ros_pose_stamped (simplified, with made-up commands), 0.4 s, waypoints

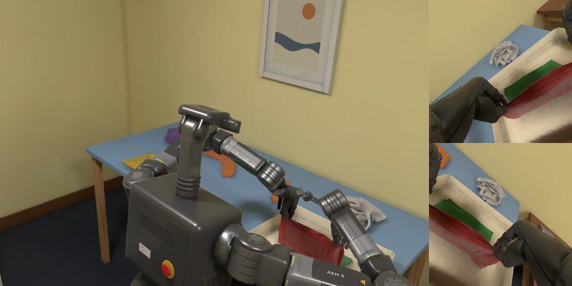R 481 -244 919, 2 0 -100, 100 -1 2, 0, tips 15 35 124, 21 50 126, 5 49 126, -13 47 122, -27 49 109. L 484 -40 918, 1 1 -100, -100 0 -1, 1, tips 15 -36 125, 21 -53 126, 3 -52 126, -13 -47 122, -28 -49 109. Base. Camera -583 -713 1721, 65 64 -40, 71 -70 3
right_pose: {position: {x: 0.4810, y: -0.2435, z: 0.9185}, orientation: {x: 0.712, y: 0.702, z: 0.004, w: 0.007}}
right_gripper: {position: 0.0000}
right_thumb: {thumb_x: 0.0147, thumb_y: 0.0354, thumb_z: 0.1242}
right_index: {index_x: 0.0212, index_y: 0.0504, index_z: 0.1257}
right_middle: {middle_x: 0.0054, middle_y: 0.0495, middle_z: 0.1257}
right_ring: {ring_x: -0.0127, ring_y: 0.0471, ring_z: 0.1219}
right_little: {little_x: -0.0272, little_y: 0.0490, little_z: 0.1095}
left_pose: {position: {x: 0.4841, y: -0.0399, z: 0.9184}, orientation: {x: -0.707, y: 0.707, z: -0.003, w: 0.007}}
left_gripper: {position: 0.0013}
left_thumb: {thumb_x: 0.0150, thumb_y: -0.0360, thumb_z: 0.1249}
left_index: {index_x: 0.0212, index_y: -0.0527, index_z: 0.1263}
left_middle: {middle_x: 0.0033, middle_y: -0.0519, middle_z: 0.1263}
left_ring: {ring_x: -0.0126, ring_y: -0.0470, ring_z: 0.1217}
left_little: {little_x: -0.0276, little_y: -0.0486, little_z: 0.1093}
base: {forward: 0.0000, left: 0.0000, turn_left: 0.000}

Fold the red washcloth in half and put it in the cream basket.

right_pose: {position: {x: 0.4807, y: -0.2432, z: 0.9425}, orientation: {x: 0.711, y: 0.702, z: 0.029, w: 0.032}}
right_thumb: {thumb_x: 0.0183, thumb_y: 0.0664, thumb_z: 0.1100}
right_index: {index_x: 0.0192, index_y: 0.0313, index_z: 0.1169}
right_middle: {middle_x: 0.0051, middle_y: 0.0404, middle_z: 0.1208}
right_ring: {ring_x: -0.0127, ring_y: 0.0472, ring_z: 0.1218}
right_little: {little_x: -0.0275, little_y: 0.0495, little_z: 0.1094}
left_pose: {position: {x: 0.4836, y: -0.0402, z: 0.9426}, orientation: {x: -0.703, y: 0.710, z: -0.027, w: 0.029}}
left_gripper: {position: 0.0000}
left_thumb: {thumb_x: 0.0190, thumb_y: -0.0701, thumb_z: 0.1089}
left_index: {index_x: 0.0185, index_y: -0.0315, index_z: 0.1170}
left_middle: {middle_x: 0.0046, middle_y: -0.0425, middle_z: 0.1207}
left_ring: {ring_x: -0.0126, ring_y: -0.0477, ring_z: 0.1217}
left_little: {little_x: -0.0278, little_y: -0.0494, little_z: 0.1093}
base: {forward: 0.0000, left: 0.0001, turn_left: 0.000}
